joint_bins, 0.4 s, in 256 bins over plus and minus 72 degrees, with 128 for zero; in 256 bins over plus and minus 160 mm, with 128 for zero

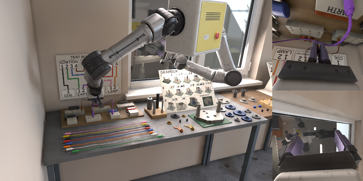R joints -33 6 -35 139 34 18 6, 282 -64 1185, 85 20 48, -52 38 76, 94. L joints 25 62 -66 98 40 -28 24, 450 359 861, 49 -24 -84, 44 90 0, 9. Torso joints 502. Base. Camera -616 1082 1411, 65 -67 -35, -71 -70 3

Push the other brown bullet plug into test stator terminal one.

128 128 128 128 128 128 128 255 129 131 129 134 129 124 129 0 128 128 128 128
